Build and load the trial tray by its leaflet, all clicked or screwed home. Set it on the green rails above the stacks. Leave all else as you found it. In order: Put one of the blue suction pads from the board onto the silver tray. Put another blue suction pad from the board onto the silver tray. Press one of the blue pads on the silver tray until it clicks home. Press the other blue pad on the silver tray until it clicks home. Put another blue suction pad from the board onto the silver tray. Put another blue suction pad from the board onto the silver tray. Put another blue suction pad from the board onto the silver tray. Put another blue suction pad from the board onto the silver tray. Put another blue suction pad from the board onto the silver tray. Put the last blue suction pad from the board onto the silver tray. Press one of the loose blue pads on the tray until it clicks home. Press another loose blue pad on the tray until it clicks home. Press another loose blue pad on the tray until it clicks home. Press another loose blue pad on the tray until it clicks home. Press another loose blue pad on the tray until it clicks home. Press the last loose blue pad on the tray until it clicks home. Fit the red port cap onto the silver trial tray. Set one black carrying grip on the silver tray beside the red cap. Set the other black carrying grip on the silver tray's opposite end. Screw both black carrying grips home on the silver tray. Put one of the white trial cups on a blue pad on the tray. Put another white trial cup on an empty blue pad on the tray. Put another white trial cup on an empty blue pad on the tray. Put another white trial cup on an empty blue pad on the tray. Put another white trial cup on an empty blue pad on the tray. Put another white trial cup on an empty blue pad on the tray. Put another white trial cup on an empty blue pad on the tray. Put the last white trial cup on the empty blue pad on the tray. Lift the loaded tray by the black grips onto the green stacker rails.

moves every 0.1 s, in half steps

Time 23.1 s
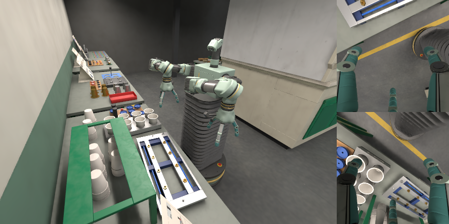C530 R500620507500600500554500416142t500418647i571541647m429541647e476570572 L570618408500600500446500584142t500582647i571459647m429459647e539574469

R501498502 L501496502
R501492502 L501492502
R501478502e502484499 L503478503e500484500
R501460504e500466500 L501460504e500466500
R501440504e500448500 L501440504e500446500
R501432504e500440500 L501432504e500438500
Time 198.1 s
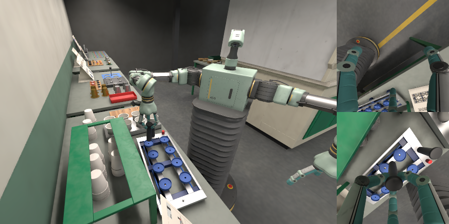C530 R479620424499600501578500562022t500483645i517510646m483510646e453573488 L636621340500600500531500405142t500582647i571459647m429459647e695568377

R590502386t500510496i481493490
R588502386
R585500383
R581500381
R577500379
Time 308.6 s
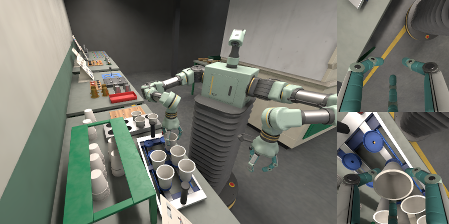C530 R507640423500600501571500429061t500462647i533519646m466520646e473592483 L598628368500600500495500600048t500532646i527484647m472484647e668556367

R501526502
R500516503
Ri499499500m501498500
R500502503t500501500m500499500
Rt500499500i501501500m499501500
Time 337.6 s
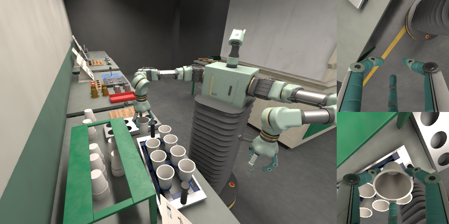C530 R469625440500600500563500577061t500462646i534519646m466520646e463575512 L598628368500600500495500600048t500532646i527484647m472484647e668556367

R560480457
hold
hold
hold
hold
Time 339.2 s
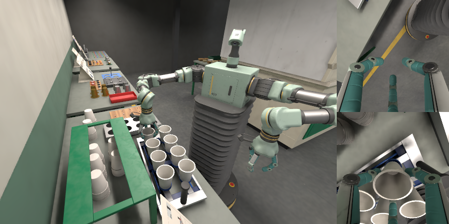C530 R474642436500600500565500576061t500462646i534519646m466520646e465585506 L598628368500600500495500600048t500532646i527484647m472484647e668556367

R501516502
Rt500501500i498498500m502499500
Ri499500500m501500500
Rt500499500i501501500m499501500
Rt500497500i502502500m498501500
R500498503500502500500t500496500i503502500m497502500
Rt500495500i504503500m496502500
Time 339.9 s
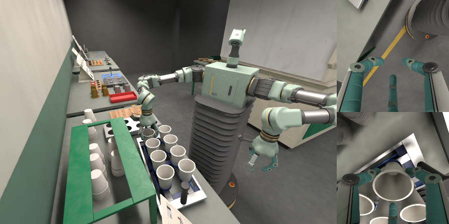C530 R474643436500600500566500575065t500460646i535520646m465520646e465586506 L598628368500600500495500600048t500532646i527484647m472484647e668556367

Rt500489500i510506500m490506500
Rt500490500m491505500
hold
hold
hold
hold
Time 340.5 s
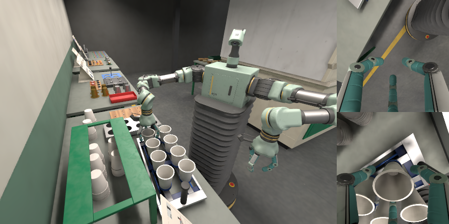C530 R474643436500600500566500575087t500448646i545526646m455526646e465586506 L598628368500600500495500600048t500532646i527484647m472484647e668556367

hold
hold
hold
R501498504
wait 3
R501470502
R501438502
R501398502
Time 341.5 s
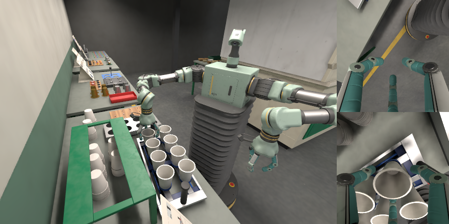C530 R474642436500600500566500575087t500448646i545526646m455526646e464584506 L598628368500600500495500600048t500532646i527484647m472484647e668556367

R504378505t500505500i496498500m504498500
R514374520t500512500i489494500m511494500
R527386540t500512500
R547416570t500512500i490494500m510494500
R563446593i493496500m507496500
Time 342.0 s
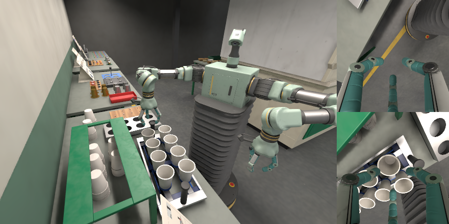C530 R477618441499600500566501575064t500461646i535520647m465520646e463571509 L598628368500600500495500600048t500532646i527484647m472484647e668556367

R574480607t500502500i497498500m503498500
R576506611t500502500i498499500m502499500
R567546595t500501500
R550580575t500503499i497498499m503498499
R532610546t500503500i497498500m503498500
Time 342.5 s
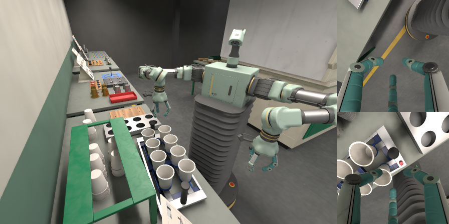C530 R491621460499600500566501575055t500465646i531518646m469518646e462575523 L598628368500600500495500600048t500532646i527484647m472484647e668556367

R517624525t500502500
R509620511i498499500m502499500
R504604505
R503568503t500502500i497499500m502499500
Rt500501500
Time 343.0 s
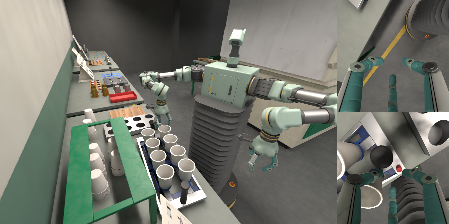C530 R493642463500600500566500575049t500467646i528516646m472516646e464587527 L598628368500600500495500600048t500532646i527484647m472484647e668556367

Rt500502500i498499500m502499500
Rt500499500i501500500m499500500
Rm499500500
Rt500499500
R500494503 L501494502
R500484503e500492497 L501484502e496490498
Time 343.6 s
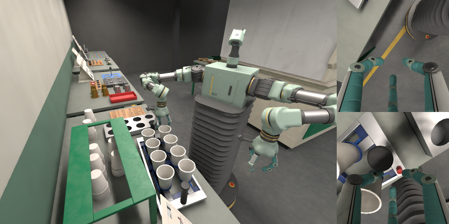C530 R493645463500600500566500575048t500468646i528516646m472516646e464588527 L598628368500600500495500600048t500532646i527484647m472484647e668556367

R501466502e500476497 L501466502e496472498
R501448502e500456497 L500448503e496454498
R501432502e499442496 L500432503e496440498
R501430502e499438496 L501430504e496438498
R501432502e499438496 L503432503e496438498
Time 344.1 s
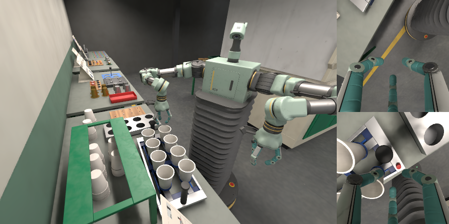C530 R493634463500600500566500575048t500468646i528516646m472516646e464580527 L598617368500600500495500600048t500532646i527484647m472484647e668548367

R501436502e500438497 L501434502e496438498
R501438502e500440497 L501438502e496438498
R501440502e500442497 L501440502e493440498
R501440502e500442497 L501440502e494440499
R501444502e500446497 L501444502e496444498
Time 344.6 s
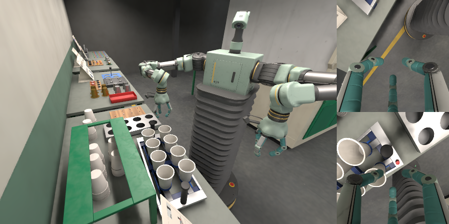C530 R493621463500600500566500575048t500468646i528516646m472516646e464568527 L598604368500600500495500600048t500532646i527484647m472484647e668536367

R501450502e502448499 L501450502e495448497
R501464504e502460499 L501464502e493458495
hold
hold
hold
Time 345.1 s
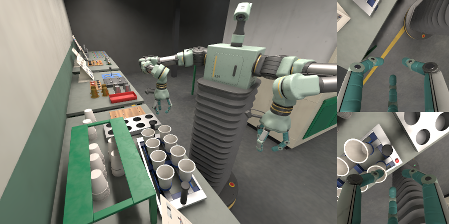C530 R493616463500600500566500575048t500468646i528516646m472516646e464560527 L598599368500600500495500600048t500532646i527484647m472484647e668528367

R501498502
hold
hold
hold
B504502494
R501496502 B513506482
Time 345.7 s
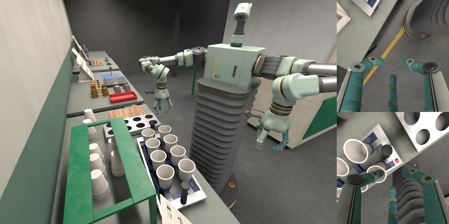C530 R493616464500600500567500574048t500468646i528516646m472516646e464560527 L597599368500600500496500600048t500532646i527484647m472484647e667528366

B525510466
B536514453
B544517442
B550518434
B552519431
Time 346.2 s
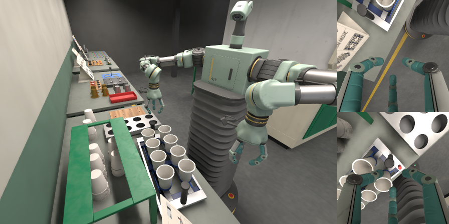C530 R480616463500600500580500561048t500468646i528516646m472516646e464560532 L564600349500600500514500599048t500532646i527484647m472484647e637528339

B551518432
L504492512 B546517438
B539514447
B530512460
B519508474
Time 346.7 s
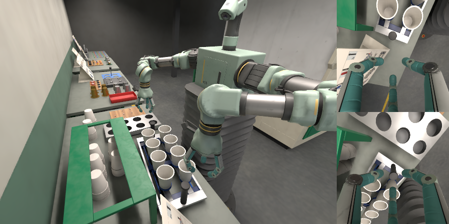C530 R468616467500600500589500545048t500468646i528516646m472516646e466560538 L530599340500600500532500595048t500532646i527484647m472484647e597528314

hold
hold
hold
hold
hold
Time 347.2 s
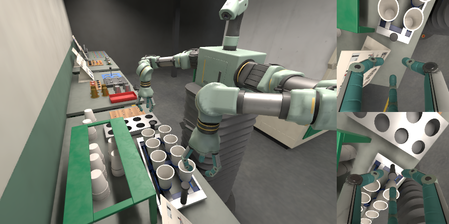C530 R469616468500600500590500544048t500468646i528516646m472516646e466560538 L530599340499600500533500594048t500532646i527484647m472484647e593528312

hold
hold
hold
hold
hold
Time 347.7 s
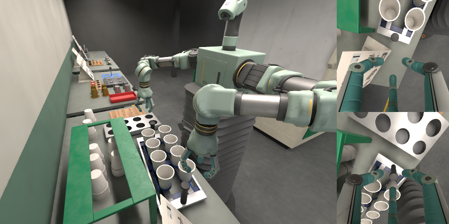C530 R468616468500600500590500544048t500468646i528516646m472516646e466560538 L529599340500600500533500594048t500532646i527484647m472484647e593528312

hold
hold
hold
R514514492500490500500 L495522509500498500500
R529530482500480500500 L491546520500496500500
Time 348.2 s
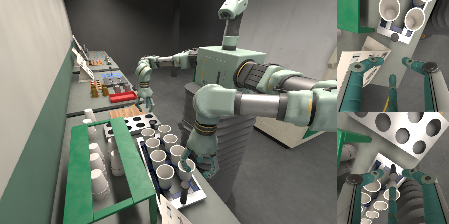C530 R469617467500600500589500546048t500468646i528516646m472516646e466560538 L528600340500600500533500595048t500532646i527484647m472484647e593528312

R545548474500468500500 L482578532500494500500
R550556470500464500500 L477596539500494500500
R546560471500466500500 L474610544500492500500
R537556475500474500500 L474612544500492500500
R524540486 L479604538
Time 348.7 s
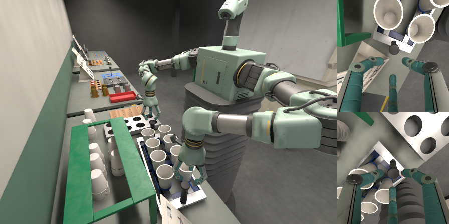C530 R477628461500600501577500564048t500468646i528516646m472516646e464567531 L523621348501600500528500596048t500532646i527484647m472484647e581537312

L485586530501496502500
L494556518
hold
L501506504498498501500
hold
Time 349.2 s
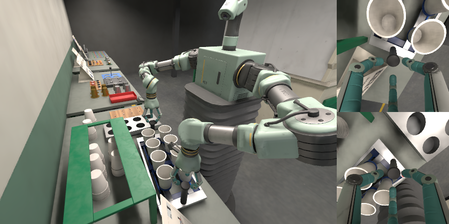C530 R478630461500600500576500565048t500468646i528516646m472516646e464569530 L522630351500600500526500596048t500532646i527484647m472484647e575543313

R501498502 L501498502
L501498502500500500500
hold
R503502503 L501500502
R504518502 L503518500
R505538503 L506540501
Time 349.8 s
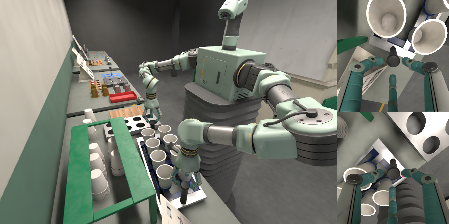C530 R478632461500600500576500565048t500468646i528516646m472516646e465570530 L522632350500600500526500597048t500532646i527484647m472484647e574544313

R504554502 L506556501
R504556502t500503500i497498500m503498500 L504558502t500496500i497502500m504502500
R503546500t500511500i490494500m510495500 L501548502t500488500i490506500m510506500
R501532502t500511500m510495500 L501534502i490506500m510506500
R501518502498498501500t500511500i490494500m510494500 Lt500488500i490506500m511506500
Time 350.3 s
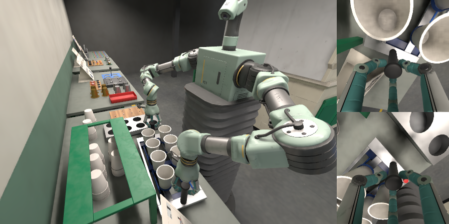C530 R478641461500600500576500565029t500478646i520511647m480512646e466575530 L522642351500600500526500596028t500522647i519488647m481489647e573550314

Rt500502500i496498499m503498499 L501506502t500497499i496503498m504502498
Rt500509496i487493493m512493494 Lt500490495i488508493m512507493
Rt500516491i477487486m522488486 Lt500481489i477514484m523513484
Rt500522488i472485481m527485482 Lt500476485i471517478m528516479
Rm527486482 Lt500477487i472517480m527515481
Lm526515481
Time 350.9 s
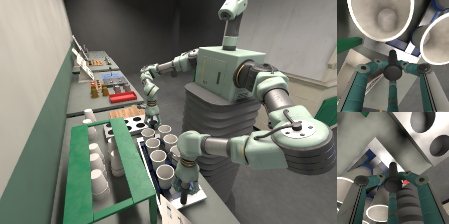C530 R478642461500600500576500566021t500482645i517509645m484509645e467576530 L522643351500600500526500596021t500519645i516490645m485491645e572551314

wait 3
R502496499
hold
hold
R503486500 L503488500
R503478500 L503478500
R507464502t500521488i472484480m528485481 L507464502
R511448504i471484480m529485480 L513448507
R519434511 L524432514
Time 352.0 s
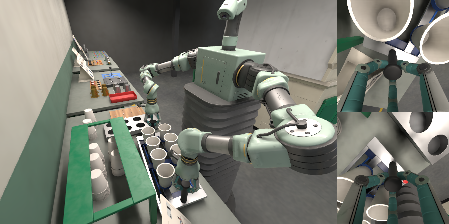C530 R479638461500600500576500566021t500482645i517509645m484509645e466574530 L523639351500600500526500597021t500519645i516490645m485491645e574549313

R524414514500498500500 L532414518500498500500
R520400515i471484479e490466500 L529400520500496500500e522448495
R510388512500496500500e484444503 L522388518e520442496
R503384510e483436504 L514384517500496500500e516438500
R495380507500496500500e480420501 L508380514e514438504
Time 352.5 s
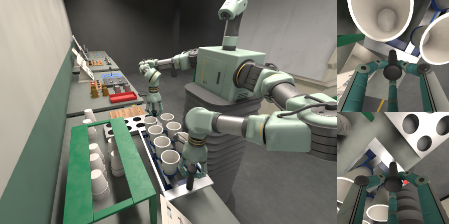C530 R481619463500600500574500567021t500482645i517509646m484509645e464566531 L527620354500600500524500597021t500519645i516490645m485491645e579539312

R492380506500496500500e484424500 L506380513500496500500e512438506
R489378506500496500500e487426500 L504378512i473518480m525516482e512438506
R484378503e490428498 L498378510500496500500e505440509
R476380499500496500500e493426495 L488380504e497438513
R458390490e491428489 L470388498500496500500e484440515
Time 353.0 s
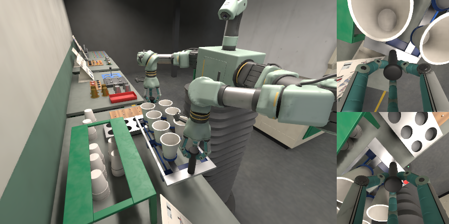C530 R478597464500600500573500569021t500482645i517509645m484509645e461551531 L526598355500600500522500598021t500519645i516490645m485491645e582528313

R441400481500496500500e493432485 L453400489500496500500e473446517
R421418472e492442478 L434418479500496500500e458456518
R407436464500496500500e492452471 L421436472500496500500e447466520
R399456458500496500500e488464463 L411456466500496500500e438474522
R395472456e488472456 L409472463e431486522
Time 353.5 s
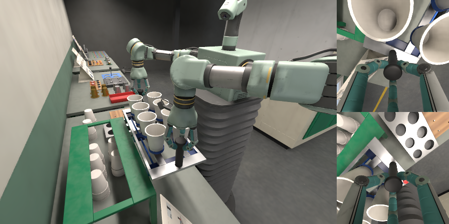C530 R460585457501600500571499570021t500482645i517509646m484509645e460540527 L512585350500600501519499598021t500519645i516490645m485491645e575519316

R394482455498496501500e487480449 L407482462498496501500e429492524
R395488453e486482444 L406488460e428496525
R397490455e487484439 L405488459e421496530
R400490455e487484433 L402490458e415498535
R401490457e489486426 L402490458e412504538
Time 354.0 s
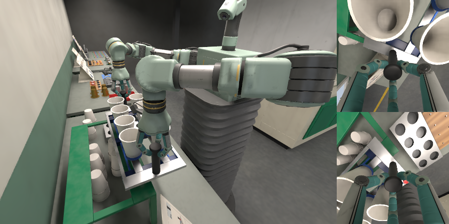C530 R441584449501600500570499571021t500482645i517509646m484509645e457537517 L494584342501600500518499598021t500519645i516490645m485491645e562518321

R401490457e489486419 L399490458e410506544
R401490457e492486411 L399490458e404512549
R401490457e495486401 L402490458e400512558
R404492457e497488392 L405492459e398518564
R408496459e503492382 L409496460t500477487i474519480e394526573
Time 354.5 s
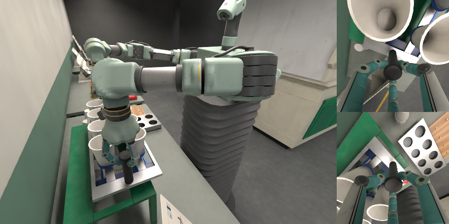C530 R418584439502600500570499571021t500482645i517509645m484509645e456534501 L471585332501600501518499598021t500519645i516490645m485491645e545520330

R421498463e507496384 L421498466e400532573
R438500471e510500392 L439500472e413534570
R465498482e510502420 L463496483e436528554
R487494493e507502448 Le459516538
R503490500e505500465
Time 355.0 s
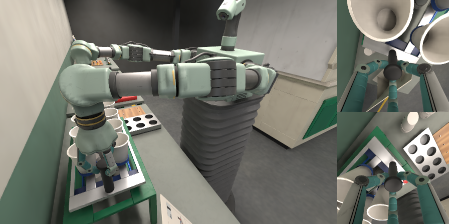C530 R406586433501600500570499571021t500482645i517509646m484509645e457534485 L459587327500600500518500598021t500519645i516490645m485491645e531524340

Re504500473
hold
hold
hold
hold
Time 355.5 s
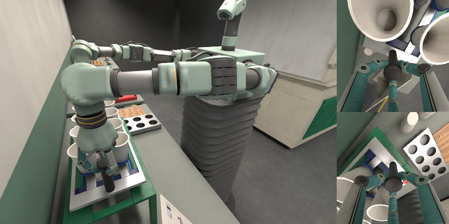C530 R406586433501600500570500571021t500482645i517509646m484509645e457534485 L460586327500600500518500598021t500519645i516490645m485491645e531524340

hold
hold
R511502504 L509502505
R511514504 L509516505
R508522504 L509522505
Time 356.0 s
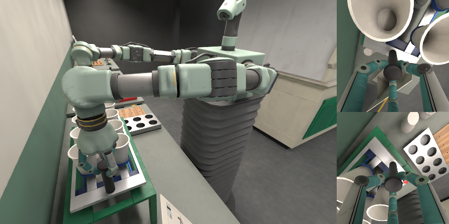C530 R407588433500600500570500571021t500482645i517509646m484509645e457535485 L460589327500600500518500598021t500519645i516490645m485491645e531525340

R507518502 L508518504
R507512502 L508510504
R507506502 L508506504
hold
hold
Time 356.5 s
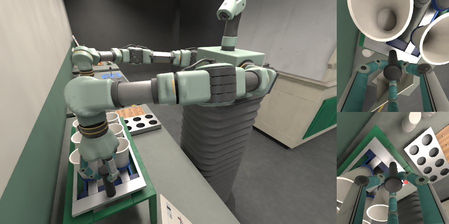C530 R406592433500600500570500571021t500482645i517509645m484509645e457538485 L460593327500600500518500598021t500519645i516490645m485491645e531528339

R509492505 L509492505
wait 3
R508500504t500511495i484492492m516492492 L507500505t500488494i486511491m513509492
Rt500501500i499500500m501500500 Lt500501500i499500500m501500500
Rt500498500i501501500m499501500 Lt500502500i501499500m499499500
R508500504t500498500i502501500m498501500 Lt500502500i502499500m498499500
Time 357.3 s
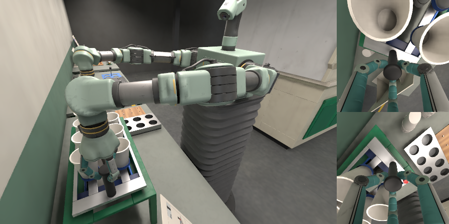C530 R407592433500600500570500571025t500479646i519509646m483509646e457538485 L460593327500600500518500598025t500521645i518488646m484490645e531528339

Rt500498499i502502499m497502499 Lt500503500i503499500m497499500
Rt500493500i507505500m493505500 L505500503t500508500i507497500m492496500
Rt500488500i509506500m491506501 Lt500510501i510495500m489494501
Rm492505501 Li508496501m491495501
Rt500495501i504503501 Lt500505501
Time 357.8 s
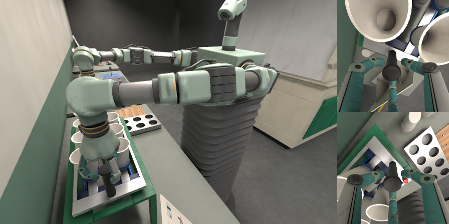C530 R407592433500600500570500571042t500470646i526514646m476514646e457538485 L460593327500600500518500598042t500529646i526485646m475486646e531528339

hold
Rm498501500
Lt500501500
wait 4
R505498503 L507496505
R507498505 L508496507
hold
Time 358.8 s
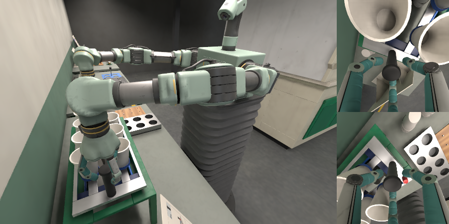C530 R407593434500600500570500571050t500467647i528516647m471516646e457538485 L460593327500600500518500598050t500533647i529483647m472484646e531528339

hold
hold
hold
R504468502 L504468502
R508440504 L508440504
R527418511 L526418513
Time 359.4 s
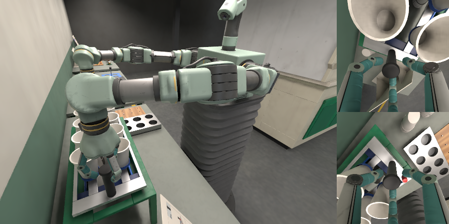C530 R407591434500600500570500571050t500467647i528516647m471516646e457536485 L460591327500600500518500598050t500533647i529483647m472484646e531526339

R550418524 L551420525
R581438540 L584440540
R604460552 L605460551
R620478560 L620478560
R626490563 L626488563
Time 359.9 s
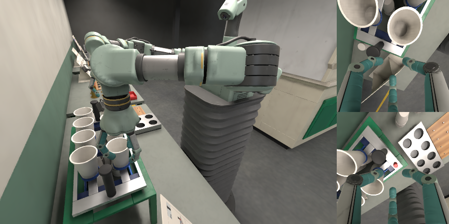C530 R422578441499600500570501571050t500467647i528516647m471516646e456531503 L475578335499600499518501598050t500533647i529483647m472484646e547516330

R628492564 L627492565
R627496565 L626494563
R617496560 L616496558
R603496551 L601496549
R572496535 L572496535
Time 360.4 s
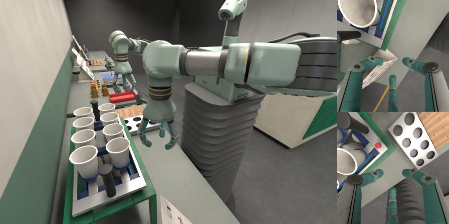C530 R443577452499600499570501571050t500467647i528516647m471516646e459533521 L497577346499600499518501598050t500533647i529483647m472484646e565514321

hold
hold
hold
hold
hold
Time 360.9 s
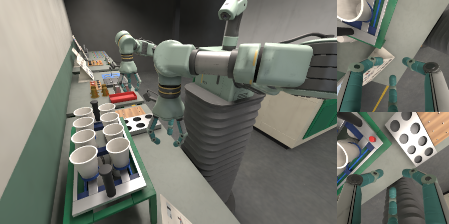C530 R450577455500600500570500571050t500467647i528516647m471516646e459533524 L503577349500600500518500598050t500533647i529483647m472484646e568514320

hold
hold
hold
hold
hold
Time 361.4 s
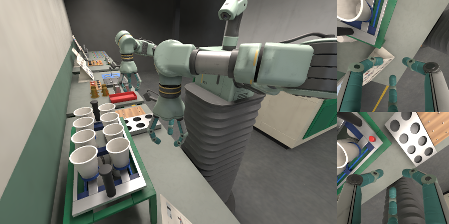C530 R450577455500600500570500571050t500467647i528516647m471516646e459533524 L503577349500600500518500598050t500533647i529483647m472484646e568514320

hold
hold
hold
hold
hold
